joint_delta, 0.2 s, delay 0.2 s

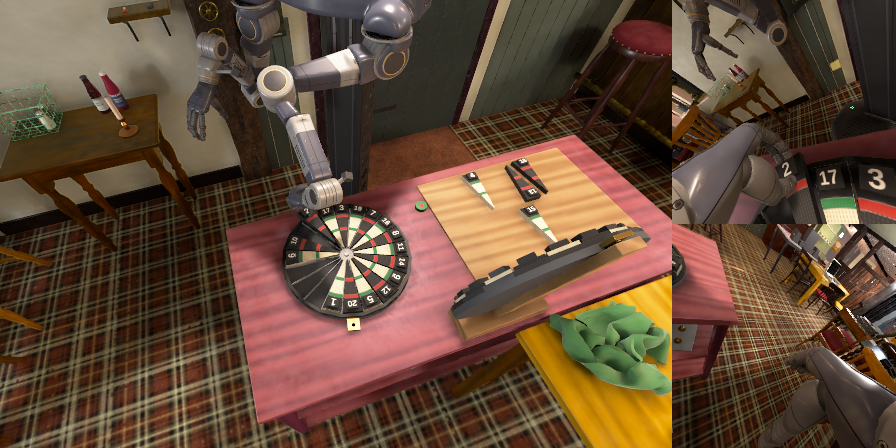R joints 91 21 -69 142 31 -107 4, 335 -267 184, 0 0 -100, 100 0 0, 96, tips 15 -12 123, 21 106 124, 4 106 125, -13 107 122, -28 104 102. L joints -37 81 116 86 -70 -103 -162, 402 127 55, -3 -5 -100, 32 95 -6, 21, tips 15 -29 124, 24 -64 125, 6 -65 124, -10 -42 56, -22 -42 51. Torso joints 601. Base. Camera 904 545 887, -49 -31 -82, -50 87 -3

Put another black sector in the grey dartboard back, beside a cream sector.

R500500500500501500500500 L541487482474493484488485t503479493i498513496m500508497r500500500l500500500 B500500500
